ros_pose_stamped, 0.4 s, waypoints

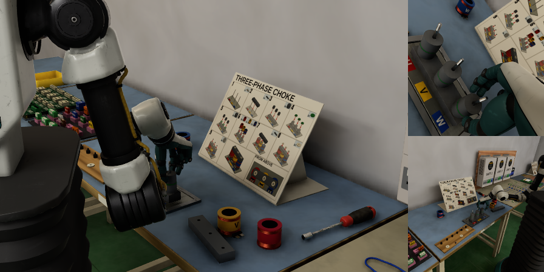R 403 -343 78, 1 -2 -100, 86 -52 2, 40, tips 15 19 124, 23 74 125, 7 74 125, -10 40 65, -22 39 59. Base. Camera -873 -275 663, 93 -11 -35, -13 -99 -1
pose: {position: {x: 0.4028, y: -0.3431, z: 0.0783}, orientation: {x: 0.871, y: 0.492, z: 0.003, w: 0.010}}
gripper: {position: 0.0399}
thumb: {thumb_x: 0.0149, thumb_y: 0.0191, thumb_z: 0.1238}
index: {index_x: 0.0234, index_y: 0.0738, index_z: 0.1251}
middle: {middle_x: 0.0068, middle_y: 0.0743, middle_z: 0.1253}
ring: {ring_x: -0.0100, ring_y: 0.0404, ring_z: 0.0648}
little: {little_x: -0.0216, little_y: 0.0393, little_z: 0.0586}
base: {forward: 0.0000, left: 0.0000, turn_left: 0.000}

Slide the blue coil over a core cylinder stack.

pose: {position: {x: 0.4038, y: -0.3424, z: 0.0976}, orientation: {x: 0.871, y: 0.492, z: 0.003, w: 0.010}}
gripper: {position: 0.0698}
thumb: {thumb_x: 0.0149, thumb_y: 0.0041, thumb_z: 0.1238}
index: {index_x: 0.0234, index_y: 0.0888, index_z: 0.1250}
middle: {middle_x: 0.0068, middle_y: 0.0893, middle_z: 0.1252}
ring: {ring_x: -0.0100, ring_y: 0.0404, ring_z: 0.0656}
little: {little_x: -0.0214, little_y: 0.0394, little_z: 0.0594}
base: {forward: 0.0001, left: 0.0001, turn_left: 0.000}
